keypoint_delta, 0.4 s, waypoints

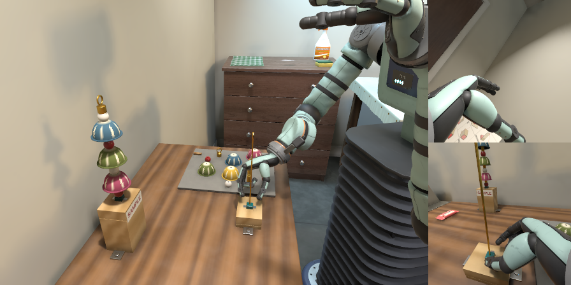R 84 424 559, -19 69 -70, -97 0 26, 16, tips 13 19 104, 13 59 105, 5 36 62. L 98 8 305, -98 -1 20, 19 34 92, 81, tips 13 10 103, 18 -89 104, 3 -90 105. Base. Camera 483, -1 45 89, 100 1 0

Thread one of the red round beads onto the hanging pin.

R527466565495499498496499500t500500500i500500500m500500500 L500500500501500501501500501t500500500m500500500 B500500500
